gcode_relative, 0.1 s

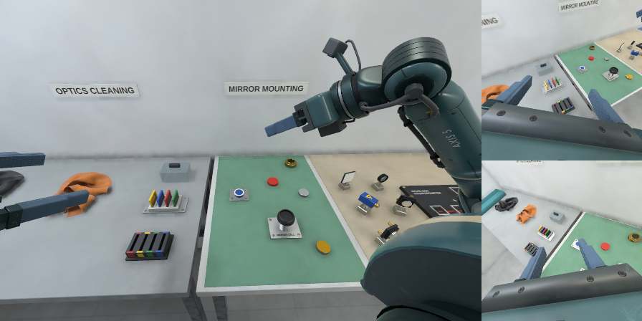R 402 -269 359, 73 34 -59, 37 -93 -7, 64. L 435 135 336, 59 -65 -48, -80 -55 -24, 110. Base. Camera 109 -37 528, 74 -34 -58, -42 -91 0

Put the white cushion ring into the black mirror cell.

T1 G91 G1 X13.1 Y0.5 Z-18.5 A0.1 B-0.3 C-0.4 S57.6
